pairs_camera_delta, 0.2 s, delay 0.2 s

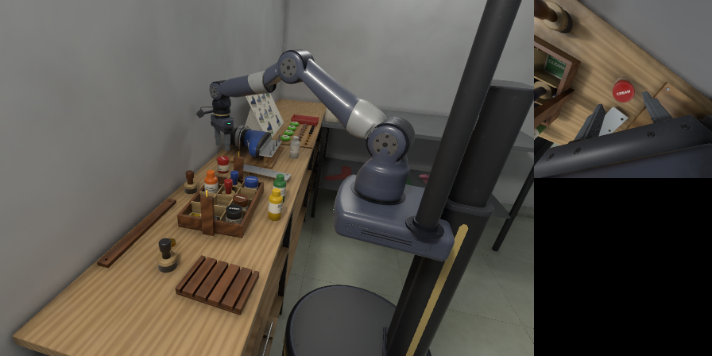R -185 -137 1234, -4 89 45, -58 -39 72, 69. Base. Camera 564, 5 -89 -45

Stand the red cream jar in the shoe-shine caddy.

position x=-3 y=+21 z=+11 rotation rx=+0.2 ry=+0.0 rz=+0.2 | base forward=+0 left=+0 turn_left=+0.0
